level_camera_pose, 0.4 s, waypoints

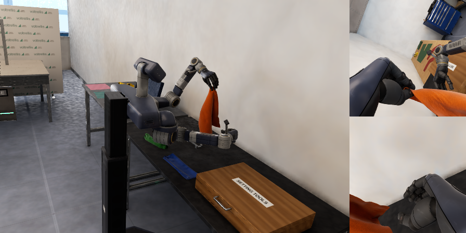R 377 677 1616, -26 22 94, 96 0 27, 32, tips 15 23 124, 21 71 125, 4 70 125, -13 71 122, -28 73 109. L 277 447 1742, 49 81 -33, -11 43 90, 0, tips 13 -40 125, 21 -48 125, 3 -49 126, -13 -47 122, -28 -49 110. Base. Camera 1799, 3 35 94, 100 -8 0
R594669654474522594596500527032t500500500i500500500m500500500r500500500l500500500 L569612685549581467489543590000t500500500i500500500m500500500r500500500l500500500 B500500500

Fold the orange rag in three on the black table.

R594670654474521594596500527032t500499500 L568612685544581460502543590000t505478491i499510496m501507496
